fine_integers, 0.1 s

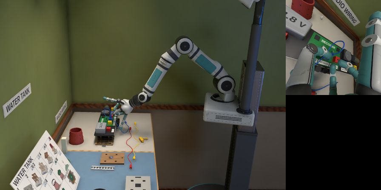R 753 107 132, 84 -5 -55, -11 -99 -9, 25, tips 0 -20 133, 113 -37 129, 12 16 133, -14 17 133, -112 -36 130. Base. Camera 165 1856 902, 21 -92 -33, -97 -23 3
75261,10704,13168,-27316,2247,-14844,2529,0,-2047,13285,11308,-3663,12898,1205,1591,13266,-1369,1659,13341,-11190,-3625,13010,0,0,0

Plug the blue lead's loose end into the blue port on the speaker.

73113,10799,15081,-27322,2269,-14851,2448,0,-2056,13296,11306,-3653,12908,1199,1658,13281,-1211,1594,13254,-11342,-3719,12841,1,4,-1
